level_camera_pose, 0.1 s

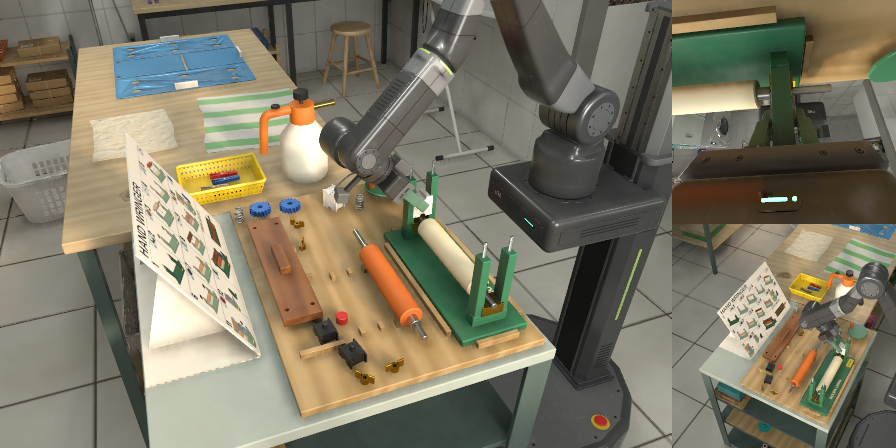R 152 622 976, 66 72 23, -33 0 94, 31. Base. Camera 741, -1 57 82, 100 2 0
R538656494566572523467500594031 B500500500

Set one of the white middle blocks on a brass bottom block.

R538659494566572523467500594000
